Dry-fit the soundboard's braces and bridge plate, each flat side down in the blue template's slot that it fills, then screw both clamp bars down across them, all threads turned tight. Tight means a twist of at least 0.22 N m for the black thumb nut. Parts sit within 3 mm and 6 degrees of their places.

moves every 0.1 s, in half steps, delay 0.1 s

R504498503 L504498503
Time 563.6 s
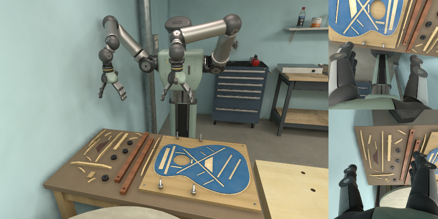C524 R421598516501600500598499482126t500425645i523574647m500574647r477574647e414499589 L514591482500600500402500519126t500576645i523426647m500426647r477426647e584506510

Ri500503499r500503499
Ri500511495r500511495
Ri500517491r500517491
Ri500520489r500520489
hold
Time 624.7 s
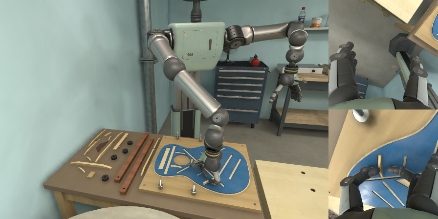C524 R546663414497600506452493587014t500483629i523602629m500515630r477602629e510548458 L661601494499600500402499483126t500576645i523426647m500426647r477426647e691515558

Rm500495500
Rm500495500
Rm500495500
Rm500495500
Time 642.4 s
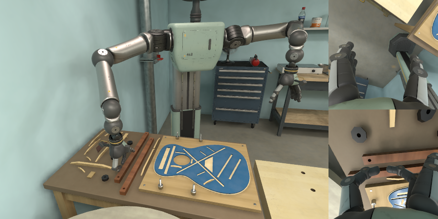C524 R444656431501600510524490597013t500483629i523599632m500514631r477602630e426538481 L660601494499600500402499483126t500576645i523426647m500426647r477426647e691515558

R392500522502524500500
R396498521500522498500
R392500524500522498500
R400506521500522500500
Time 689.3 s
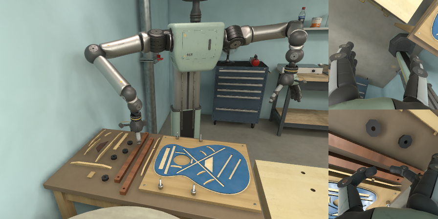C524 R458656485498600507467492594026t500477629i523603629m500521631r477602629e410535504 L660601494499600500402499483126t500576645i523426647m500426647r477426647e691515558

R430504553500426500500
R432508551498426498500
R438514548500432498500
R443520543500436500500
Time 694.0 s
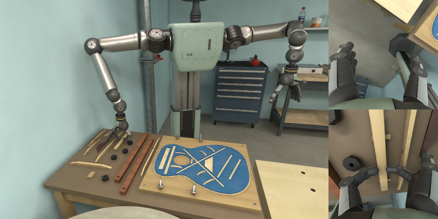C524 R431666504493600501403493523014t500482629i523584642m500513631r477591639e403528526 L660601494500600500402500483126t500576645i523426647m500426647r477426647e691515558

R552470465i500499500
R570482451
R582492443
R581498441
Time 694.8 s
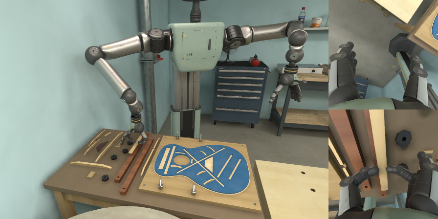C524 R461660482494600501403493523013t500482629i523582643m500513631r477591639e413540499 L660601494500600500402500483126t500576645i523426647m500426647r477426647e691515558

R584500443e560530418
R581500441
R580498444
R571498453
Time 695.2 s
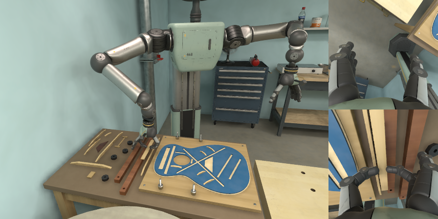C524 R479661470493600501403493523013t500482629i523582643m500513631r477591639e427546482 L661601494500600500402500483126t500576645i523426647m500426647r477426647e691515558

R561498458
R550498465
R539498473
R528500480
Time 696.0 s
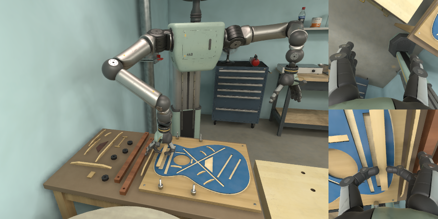C524 R495661458493600502403493523013t500482629i523582643m500513631r477591639e439549472 L661601494499600500402499483126t500576645i523426647m500426647r477426647e691515558

hold
R502500500
R508502499500500498500
R512504499
R510506499500500498500
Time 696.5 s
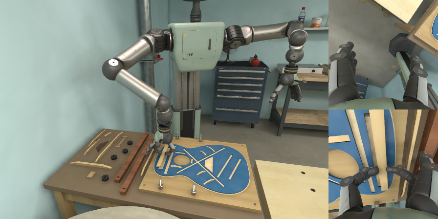C524 R496661458494600501403494523013t500482629i523582643m500513631r477591639e439549472 L661601494499600500402499483126t500576645i523426647m500426647r477426647e691515558

R508506499
R504506501
R502506502
hold
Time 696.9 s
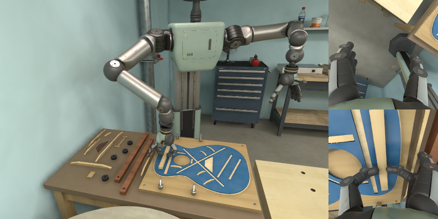C524 R498662458495600501403495523013t500482629i523582643m500513631r477591639e441550472 L661601494499600500402499483126t500576645i523426647m500426647r477426647e691515558

hold
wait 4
R496498501
hold
hold
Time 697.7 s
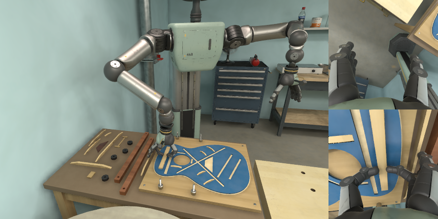C524 R498663458495600501403494523013t500482629i523582643m500513631r477591639e441551472 L661601494499600500402499483126t500576645i523426647m500426647r477426647e691515558

R498502502
hold
R498500502
hold
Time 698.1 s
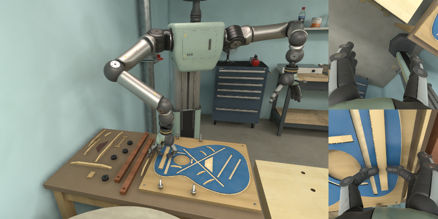C524 R498663458495600501403495523013t500482629i523582643m500513631r477591639e441551472 L661601494499600500402499483126t500576645i523426647m500426647r477426647e691515558

hold
Rt500502499m500497498
Rt500499500m500499500
Rm500501500
hold
Rt500498500i500503499m500503500r500501499
Rt500495500i500511494m500507500r500506495
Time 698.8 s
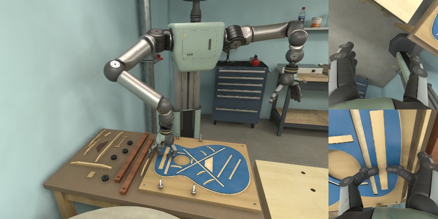C524 R498663458495600501403495523015t500481629i523582643m500514631r477591639e441551472 L661601494499600500402499483126t500576645i523426647m500426647r477426647e691515558

Rt500494500i500515491m500507500r500509493
Rt500496500i500513491r500509493
Ri500510492r500507494
Rm500501499
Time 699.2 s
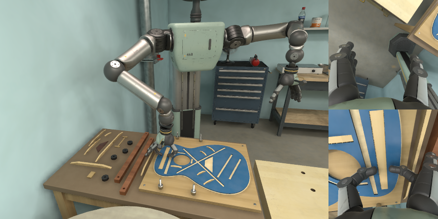C524 R498663458495600501403495523026t500477629i523596635m500520631r477598633e441551472 L661601494499600500402499483126t500576645i523426647m500426647r477426647e691515558

Ri500505495r500502498
Rt500501500r500504496
Rt500501500r500504496
Ri500505495
Rr500503498
hold
Rr500504496
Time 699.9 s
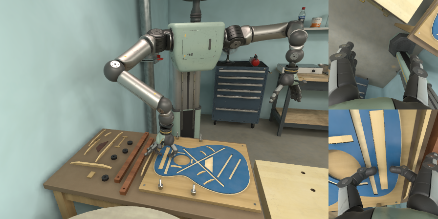C524 R498663458495600501403495523026t500477629i523598634m500521630r477599632e441551472 L661601494499600500402499483126t500576645i523426647m500426647r477426647e691515558

R498492502500500498500r500502498
R500480502497500494500
R500470500497500492500
R498470502497500492500
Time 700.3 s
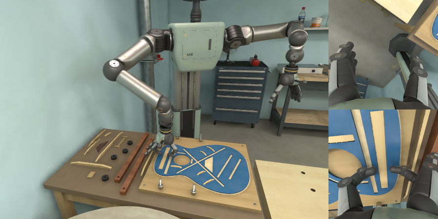C524 R498661458496600501403496523026t500477629i523598633m500521630r477603629e439550472 L661601494499600500402499483126t500576645i523426647m500426647r477426647e691515558

R496478502497500494500
R498490502
hold
hold
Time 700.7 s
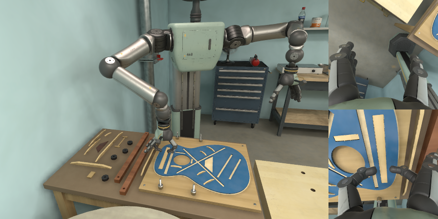C524 R498657458500600499403501523026t500477629i523598633m500521630r477603629e435547474 L661601494499600500402499483126t500576645i523426647m500426647r477426647e691515558

hold
Rt500498503i500504497m500502503r500498502
Rt500487512i500497502m500513511r500492507
Rt500470518i500490507m500532518r500482513
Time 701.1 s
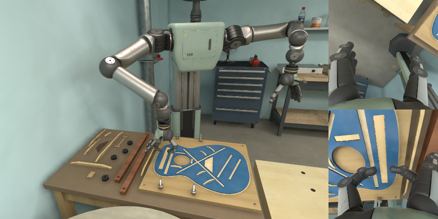C524 R498657457500600499403501523027t500477629i523598633m500521631r477603629e436547474 L661601494499600500402499483126t500576645i523426647m500426647r477426647e691515558

Rt500457514i500482511m500541514r500478514
Rt500458506i500479511m500536506r500480511
Rt500472500i500484508m500521500r500486507
Rt500485497m500513498
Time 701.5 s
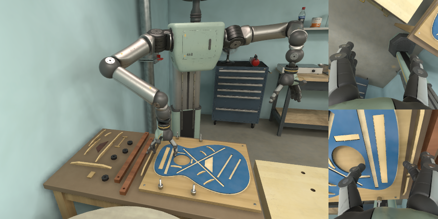C524 R498657458500600499403501523103t500440647i523583642m500561649r477582643e436547474 L661601494499600500402499483126t500576645i523426647m500426647r477426647e691515558

hold
Rt500498499
R498494502t500502500i500496500m500496500r500495500
R498488500t500506500i500493500m500492500r500492500
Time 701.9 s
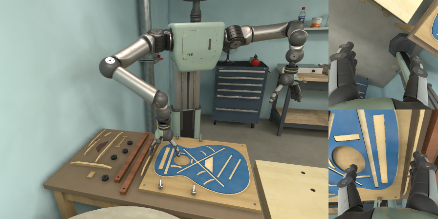C524 R498657458500600499403501523126t500426645i523574647m500573647r477575647e435547474 L661601494499600500402499483126t500576645i523426647m500426647r477426647e691515558

R494480501t500510500i500490500m500489500r500490500
R486474500500502500500t500511500i500489500m500489500r500490500
R474474499500508500500t500509500i500489500m500489500r500490500
R458478499500516500500t500508500i500489500m500489500r500490500
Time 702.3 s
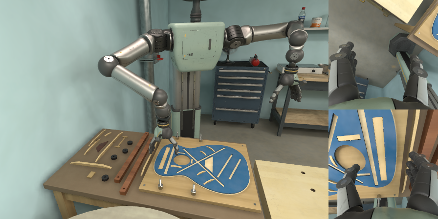C524 R496652457500600499403501524106t500436645i523562647m500560647r477562647e432544476 L661601494499600500402499483126t500576645i523426647m500426647r477426647e691515558

R443484499500524500500t500506500i500489500m500489500r500490500
R433492496500528500500t500506500i500489500m500489500r500490500e460480533
R429498495500530500500t500507500i500489500m500489500r500490500e462482535
R429498495500532500500t500508500i500489500m500489500r500489500e463486539
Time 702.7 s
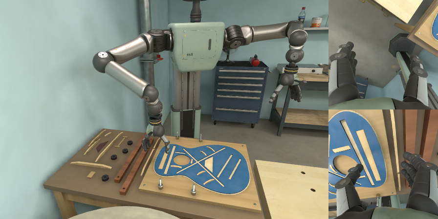C524 R486650456500600499408500539089t500442646i523551647m500549647r477552647e426541482 L661601494499600500402499483126t500576645i523426647m500426647r477426647e691515558

R429498497500532500500t500509500i500489500m500489500r500489500e465488541
R429500497500532500500t500509500i500488500m500488500r500489500e469488538
R427500495500532500500t500510500i500488500m500488500r500489500e472486536
R429498495500532500500t500510499i500488499m500488499r500488499
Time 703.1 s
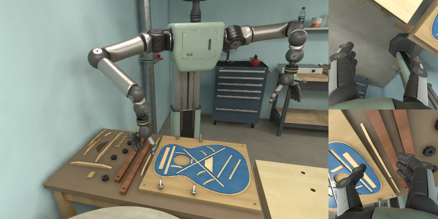C524 R471650455500600499420500560068t500450646i523538647m500536647r477540647e418538490 L661601494499600500402499483126t500576645i523426647m500426647r477426647e691515558

R429498497500532500500t500510499i500488499m500488499r500488499
R429500497500532500500t500509500i500488500m500489500r500488500
R427500495500532500500t500510500i500490500m500495500r500488500
R431498497498532500500t500511500i500496500m500495500r500495500
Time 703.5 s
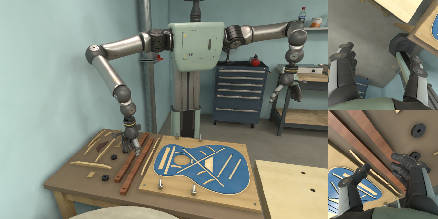C524 R453650453500600500439500579042t500462645i523523647m500521647r477525647e412535500 L660601494499600500402499483126t500576645i523426647m500426647r477426647e691515558

R431498497498532500500t500512500i500496500r500495500
R429498497500532500500t500512500i500498500
R429500497500532500500t500503500i500499500m500499500r500499500
R429500495500532500500t500508498i500495499m500495499r500494499
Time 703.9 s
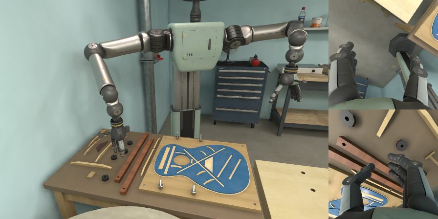C524 R440650452500600500457500590028t500472645i523519647m500518646r477519647e409534504 L660601494499600500402499483126t500576645i523426647m500426647r477426647e691515558

R429502495500532500500t500502500i500499500m500500501r500499500
R433508496500532500500t500505500m500501500
R433514498500530500500t500503500i500499500m500500499r500499500
R435516498500530500500t500512496i500495498m500494498r500494498
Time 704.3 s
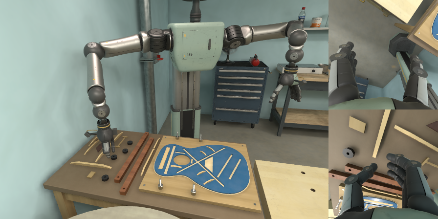C524 R425651450500600500480500598022t500477645i523517646m500517647r477517646e408533507 L660601494500600500402500483126t500576645i523426647m500426647r477426647e691515558

R441518497498528500500t500502500i500501500m500501500r500501500
R445520497498526500500m500502501
R451518498500524500500
R460514499500522500500
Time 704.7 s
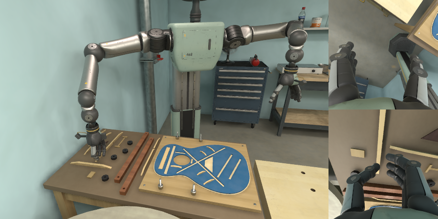C524 R411656449500600500501500600016t500482644i523516646m500516646r477516646e408535507 L660601494500600500402500483126t500576645i523426647m500426647r477426647e691515558

R466512498500518502500
R470510500500514502500
R476508501500510500500
R482506500498508500500
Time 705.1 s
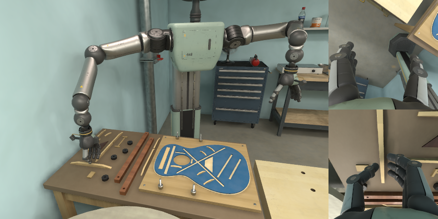C524 R403659449500600500515500599019t500481645i523517646m500518646r477518646e410537505 L660601494500600500402500483126t500576645i523426647m500426647r477426647e691515558

R488502500
hold
hold
hold
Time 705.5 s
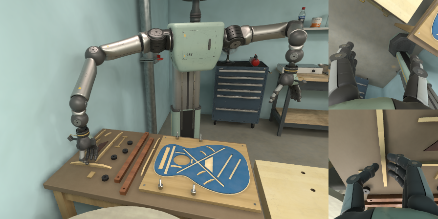C524 R400660448500600500519500598019t500481645i523517646m500518647r477518646e410537504 L660601494500600500402500483126t500576645i523426647m500426647r477426647e691515558

hold
R500506502
R500514502
R500518502e508506485
R502516502
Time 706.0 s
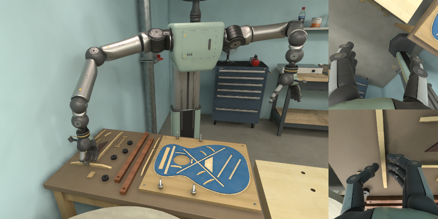C524 R400662449500600500519500598019t500481645i523517646m500518647r477518646e411538503 L660601494500600500402500483126t500576645i523426647m500426647r477426647e691515558

R502512502
R501510504
R501506504
hold
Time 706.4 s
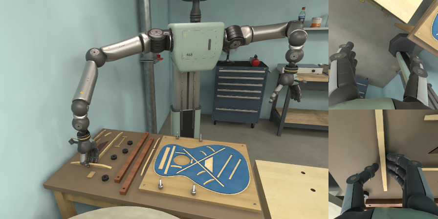C524 R401665449500600500519500598019t500481645i523517646m500518647r477518646e412540501 L660601494500600500402500483126t500576645i523426647m500426647r477426647e691515558

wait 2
Rt500503500i500497500m500497500r500497500
Rt500505500i500496500m500495500r500495500
hold
Rt500505500i500496500m500496500r500496500
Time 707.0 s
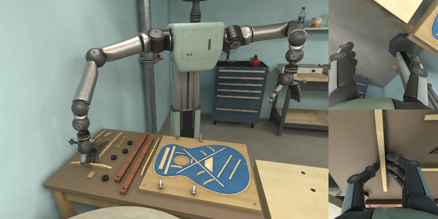C524 R401665449500600500519500598012t500484645i523514646m500514647r477514646e412540501 L660601494500600500402500483126t500576645i523426647m500426647r477426647e691515558

Rt500503499i500499500m500499500r500499500
Rt500504498i500498499m500498499r500498499
Ri500498499m500497499r500498499
hold
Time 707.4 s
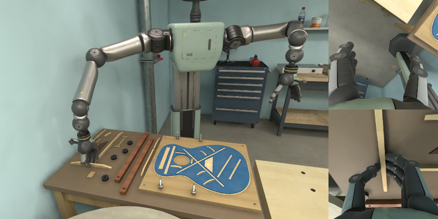C524 R401665449500600500519500598009t500486644i523513646m500513646r477513646e412540501 L660601494500600500402500483126t500576645i523426647m500426647r477426647e691515558

Ri500498500
hold
R500498502
R502492502t500503499
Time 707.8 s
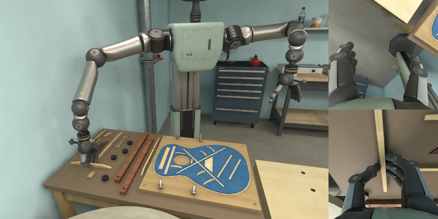C524 R401665449500600500519500598009t500486644i523513646m500513646r477513646e412540501 L660601494500600500402500483126t500576645i523426647m500426647r477426647e691515558

R506480501
R520466501500494500500
R543458505500484500500
R569460503500474500500
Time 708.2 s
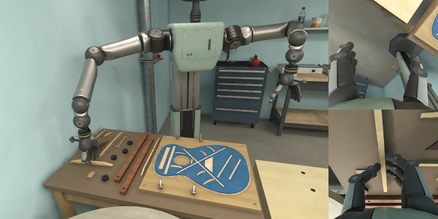C524 R404661448500600500515500599009t500486644i523513646m500513646r477513646e410538503 L660601494500600500402500483126t500576645i523426647m500426647r477426647e691515558

R589474505500464500500
R603488505500458500500
R611496504500456500500
R609498504500456500500
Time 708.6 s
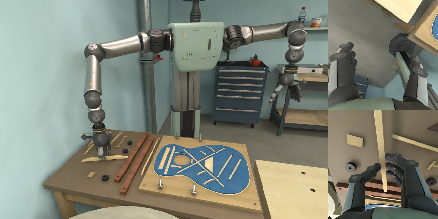C524 R423656449500600499488501599009t500486644i523513646m500513646r477513646e409535505 L660601494500600500402500483126t500576645i523426647m500426647r477426647e691515558

R609498504500454500500
R607498505500456500500
R610498506500456498500e527510454
R608498507502456500500
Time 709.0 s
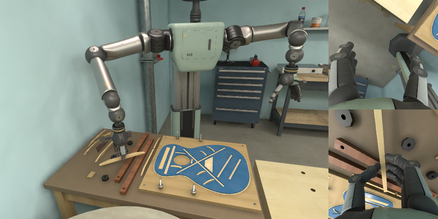C524 R447656450500600499456501590009t500486644i523513646m500513646r477513646e412537500 L660601494500600500402500483126t500576645i523426647m500426647r477426647e691515558

R607498505500456500500
R609500504500456500500
R606498507500458500500
R609498504500456498500
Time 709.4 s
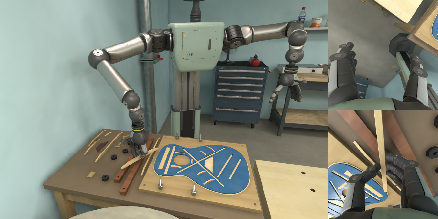C524 R470656451500600499429501570009t500486644i523513646m500513646r477513646e419540489 L661601494500600500402500483126t500576645i523426647m500426647r477426647e691515558

R605498505500456500500
R601498505500458500500e567516439
R596498506500460500500e567512443
R583500506500466500500
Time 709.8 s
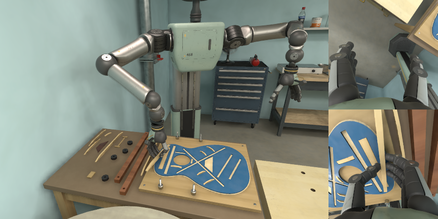C524 R493655452501600499410501544009t500486644i523513646m500513646r477513646e432544477 L661601494500600500402500483126t500576645i523426647m500426647r477426647e691515558

R569500505500472500500t500503500i500497499
R555498503500478500500
R539498503500486500500
R523498503500492500500
